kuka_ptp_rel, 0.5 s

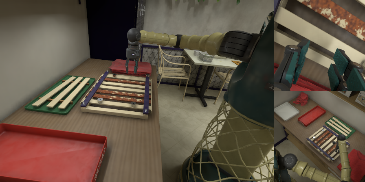R joints 107 121 80 121 83 98 -55, 321 -746 86, 0 -1 -100, 82 -57 1, 46. Torso joints 634. Base. Camera 971 -38 457, -62 -61 -49, -73 68 8

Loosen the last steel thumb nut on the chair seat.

PTP_REL {A1 -1.72, A2 10.26, A3 2.07, A4 10.58, A5 0.20, A6 0.76, A7 21.22}
SET_torso({t1 -0.9})
